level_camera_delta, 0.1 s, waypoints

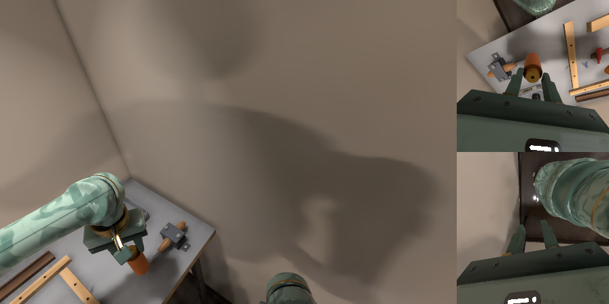R 105 646 110, 0 100 1, -27 1 -96, 33. L -236 528 238, -1 100 0, -92 -1 -38, 37. Base. Camera 1518, 0 66 75, 100 0 0

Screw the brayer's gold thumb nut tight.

R500500500 L500500500500466500500 B500500500
